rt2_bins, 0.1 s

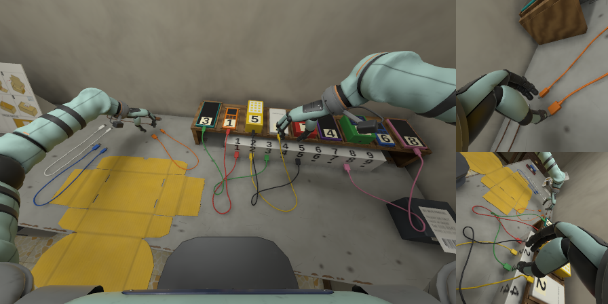R 407 -177 218, 0 0 -100, 30 95 0, 30, tips 13 18 104, 20 60 105, 6 61 105. L 601 345 62, -1 0 -100, -77 64 0, 30, tips 13 -18 104, 20 -60 105, 5 -60 105. Base. Head 0 48. Camera 123 0 535, 59 0 -81, 0 -100 0

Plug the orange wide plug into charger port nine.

0 128 128 128 128 128 128 162 128 128 128 128 128 128 128 128 128 127 127 120 128 128 129 161 128 128 128 128 128 128 128 128 128 128 128 128 128 128
